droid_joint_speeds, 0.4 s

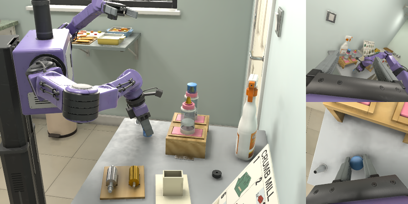R joints 103 69 68 138 45 85 39, 414 -203 28, 31 4 -95, 15 -99 0, 34. L joints 158 99 60 141 125 41 -16, 368 146 403, 45 -89 -7, -86 -46 21, 94. Torso joints 753. Base. Camera 264 -1373 662, 13 91 -40, 99 -15 0

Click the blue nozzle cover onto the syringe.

[0.36, 0.02, 0.21, -0.03, 0.34, 0.39, -0.16, 0.71, 0.00, 0.00, 0.00, 0.00, 0.00, 0.00, 0.00, 0.00, 0.000, 0.000, 0.000, 0.000]
